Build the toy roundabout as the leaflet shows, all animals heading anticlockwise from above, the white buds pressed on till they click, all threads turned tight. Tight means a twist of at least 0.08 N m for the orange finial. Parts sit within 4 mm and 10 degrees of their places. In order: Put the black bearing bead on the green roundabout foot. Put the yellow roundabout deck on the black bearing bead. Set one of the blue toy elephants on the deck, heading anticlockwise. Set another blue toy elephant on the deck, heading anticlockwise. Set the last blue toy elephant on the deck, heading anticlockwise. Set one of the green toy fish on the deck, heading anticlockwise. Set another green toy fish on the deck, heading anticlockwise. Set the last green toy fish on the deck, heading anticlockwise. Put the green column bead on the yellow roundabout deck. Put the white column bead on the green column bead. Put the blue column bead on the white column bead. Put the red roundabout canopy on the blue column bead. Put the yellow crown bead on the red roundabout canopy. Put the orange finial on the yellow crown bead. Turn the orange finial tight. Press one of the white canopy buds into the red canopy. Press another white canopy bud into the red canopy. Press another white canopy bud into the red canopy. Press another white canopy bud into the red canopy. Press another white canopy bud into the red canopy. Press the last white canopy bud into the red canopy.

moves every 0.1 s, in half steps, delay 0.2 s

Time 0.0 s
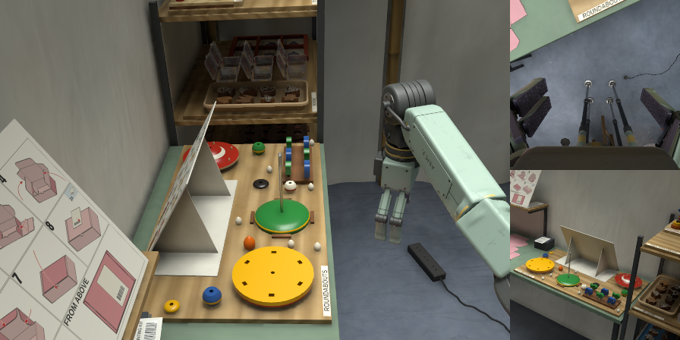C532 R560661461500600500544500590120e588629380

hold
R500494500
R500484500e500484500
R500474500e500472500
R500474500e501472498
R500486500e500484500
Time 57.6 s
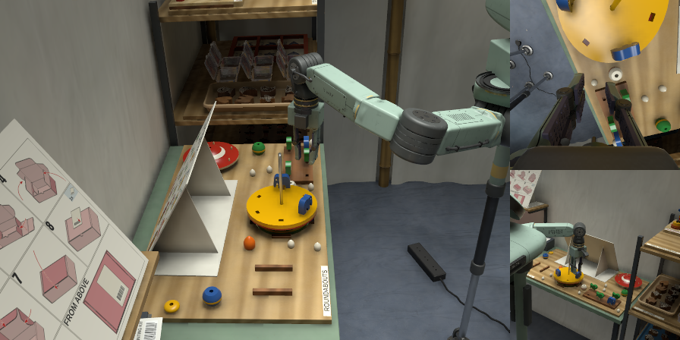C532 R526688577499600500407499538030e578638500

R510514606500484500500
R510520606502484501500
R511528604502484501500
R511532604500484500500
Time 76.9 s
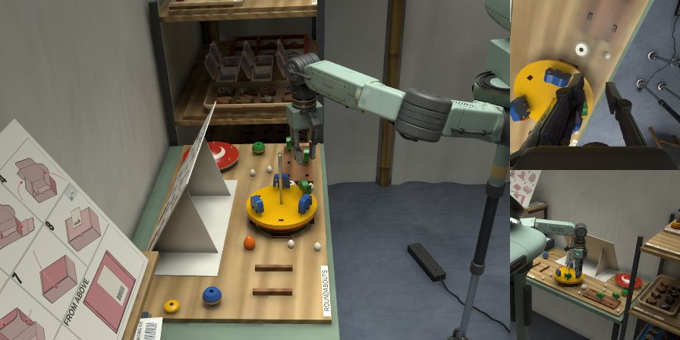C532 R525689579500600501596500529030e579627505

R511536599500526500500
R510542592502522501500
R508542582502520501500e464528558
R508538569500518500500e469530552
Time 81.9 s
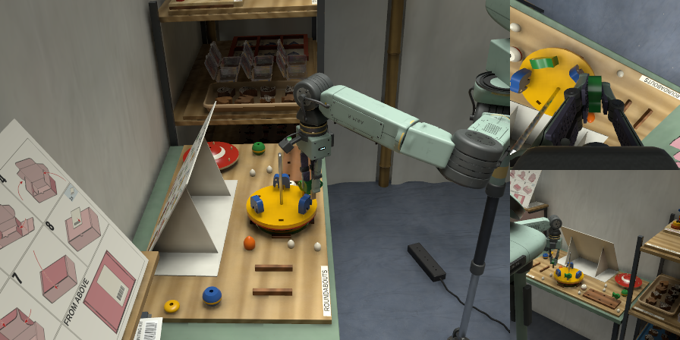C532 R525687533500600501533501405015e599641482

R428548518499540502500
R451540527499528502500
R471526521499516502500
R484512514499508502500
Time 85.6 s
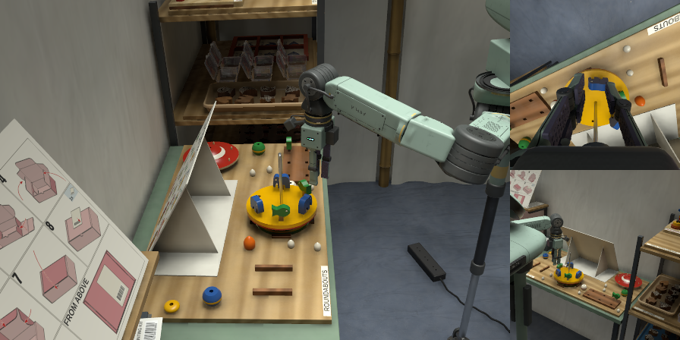C532 R531683542499600501449500414029e599639482

R494520606500532500500
R486522605500532500500
R482522603500532500500
R479522604500534500500
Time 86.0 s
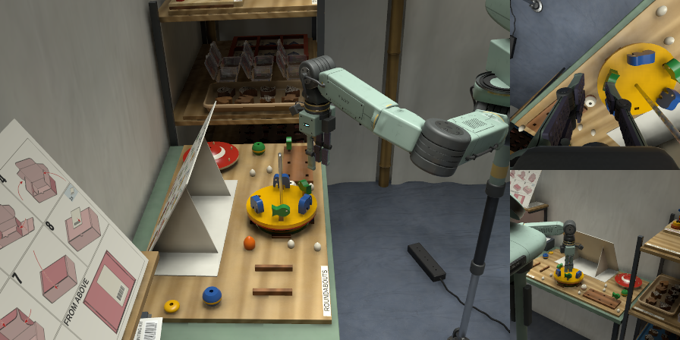C532 R532687565500600500428500430029e587640491

R479522604502534501500
R480520602502534501500
R480520602502534501500
R478522601501534503500
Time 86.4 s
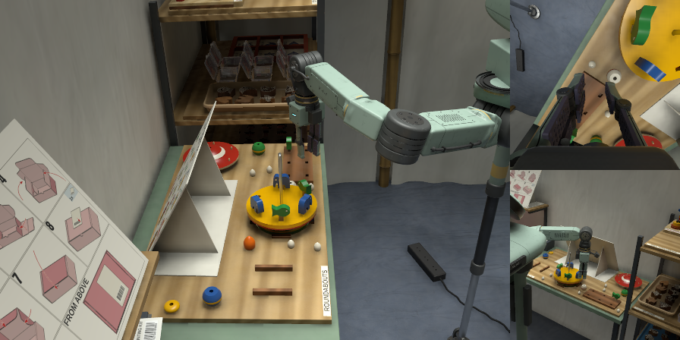C532 R527692588500600500413500451029e572641507

R479522604499534502500
R479522604499534502500
R480522602502534501500
R480520597502532501500
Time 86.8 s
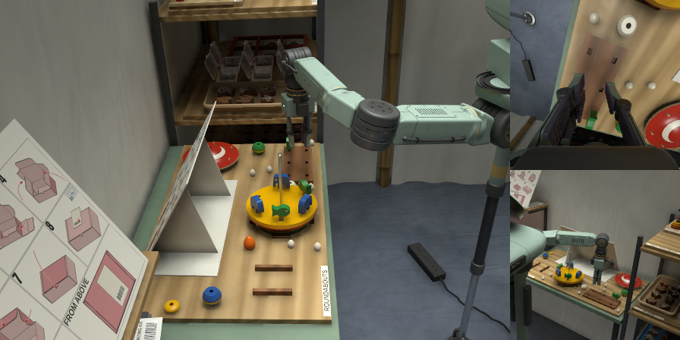C532 R522696611500600499403500476029e561643526

R481518591501530503500
R484514572501524503500
R489510548502516501500
R494506526502508501500
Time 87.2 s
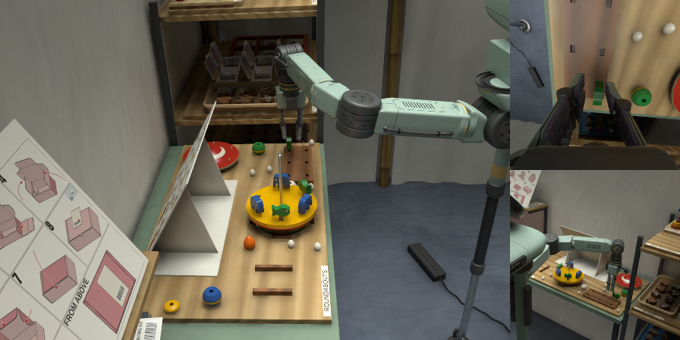C532 R518701631500600500400500499029e555646546

R496502516502506501500
R497502510
hold
hold
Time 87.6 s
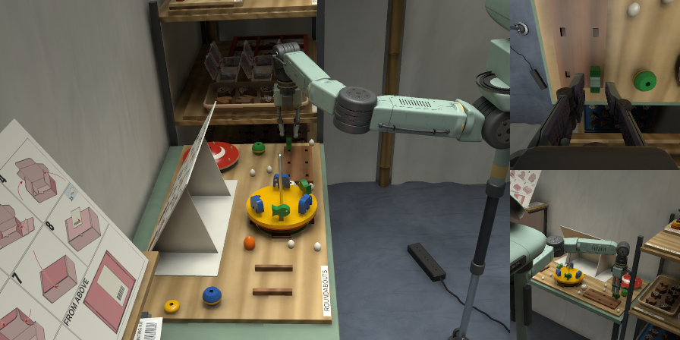C532 R517702637500600500400500506029e554648554

hold
R500514500500502500500
R500528500
R501536498
R501534498
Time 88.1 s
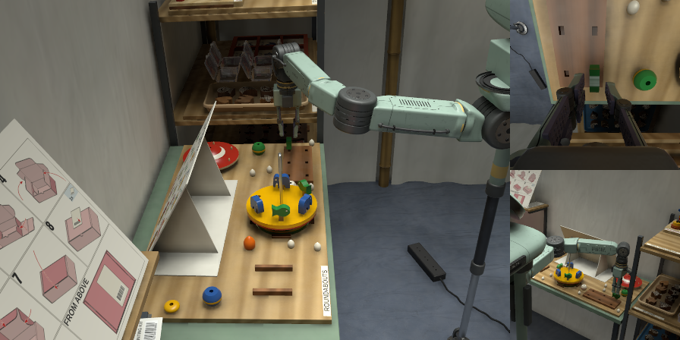C532 R517703637500600500400500507029e554648555

R500532500
R500524500
R500514500
hold
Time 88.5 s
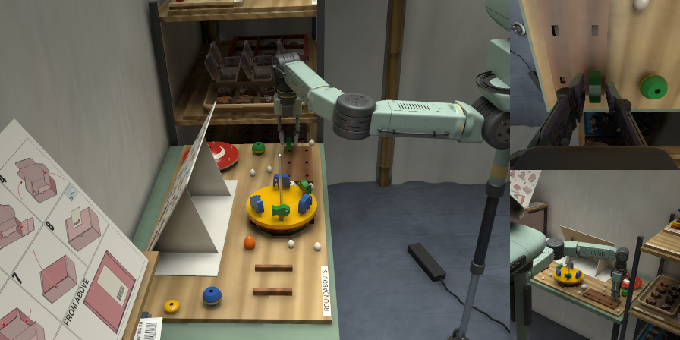C532 R517711637500600500400500507029e554652554

R500500500
hold
R500500500500500500478
R500500500
hold
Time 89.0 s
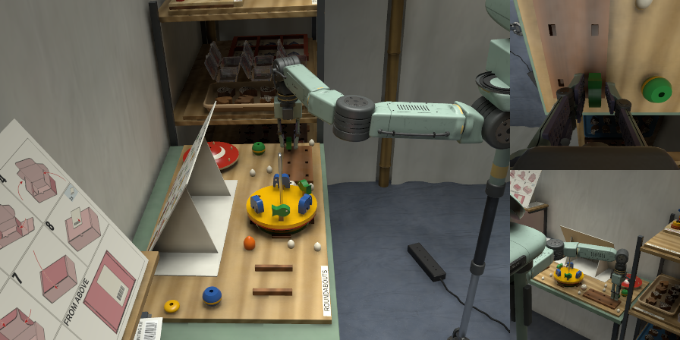C532 R517712637500600500400500507029e553653554

hold
hold
hold
R500498500
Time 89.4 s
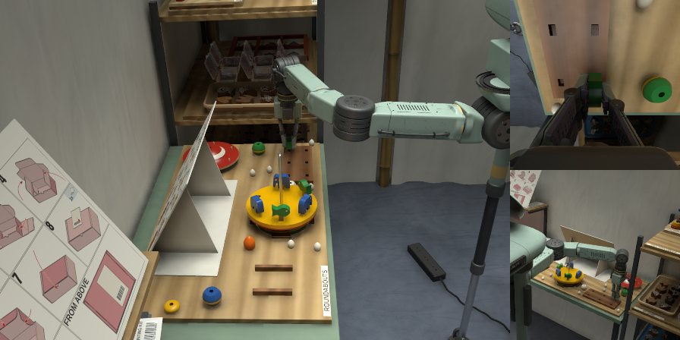C532 R517712637500600500400500507015e553653554

R500484500
R501468498e500488504
R497454492500492500500e502484496
R493448479500480500500
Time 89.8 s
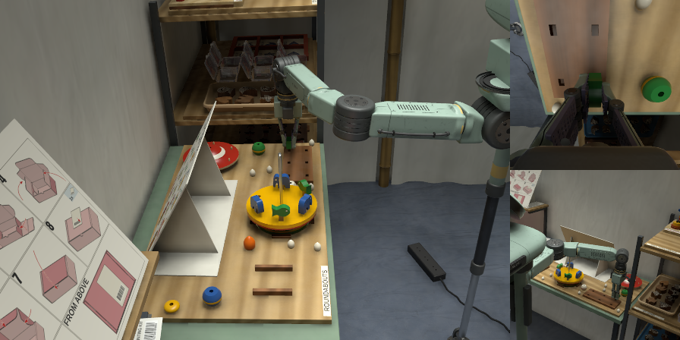C532 R517711637500600500400500507015e554652554

R483454449500454500500
R474466422500430500500
R470472409500420500500
R471474407498418499500
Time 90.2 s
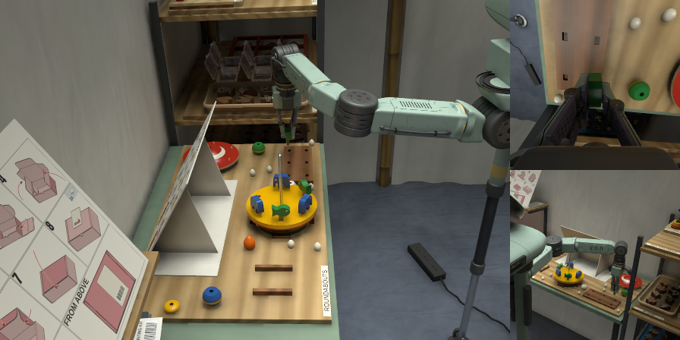C532 R515701631499600500401499489015e554648550

R471472411498418499500
R470474409500416500500
R469474406500416500500
R470474409501418498500
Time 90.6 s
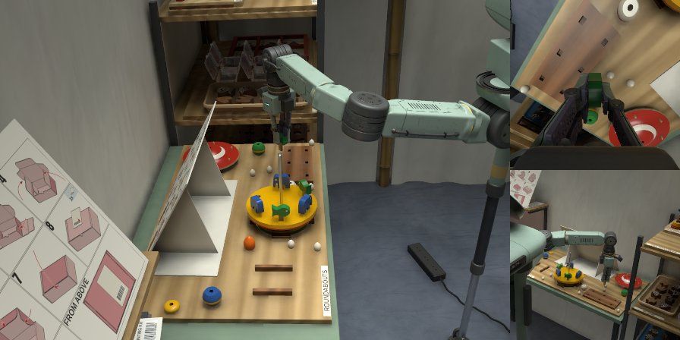C532 R509695612500600500425500433015e558643536

R469474406500418500500
R468476403500418500500
R469484406500418500500
R469494411498418499500
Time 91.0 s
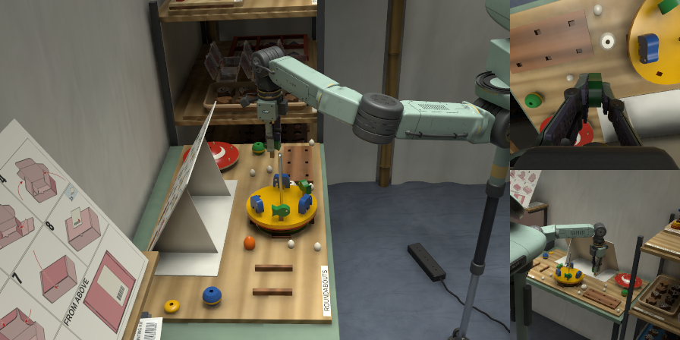C532 R502689591500600500479500402015e563639524

R473508419498418499500
R480522434500420500500
R482534446499424502500e507516477
R487542460499430502500
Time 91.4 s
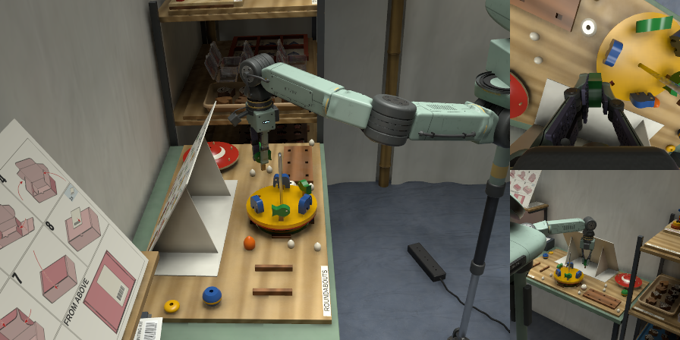C532 R496688571500600500541500409015e567636516

R492538476500450500500
R494528486500470500500
R497514492500486500500
R499504497500496500500
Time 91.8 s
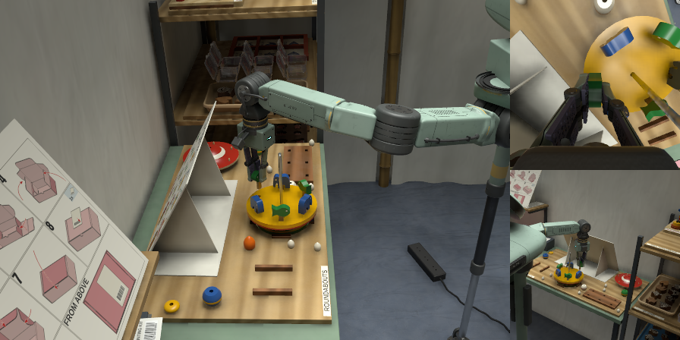C532 R493696562500600500580500440015e569640512

hold
hold
R500508500
R499516502498498499500
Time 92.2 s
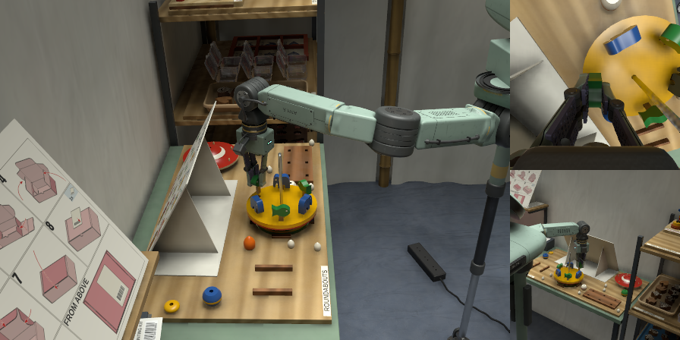C532 R493698561500600500584500445015e569640512

R499520502
R499518502
R500514500
R500514500
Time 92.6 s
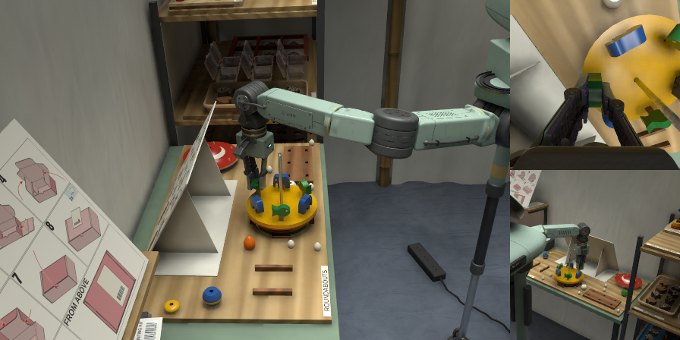C532 R492701561500600499584499446015e568642512

R500510500
R500506500
hold
hold
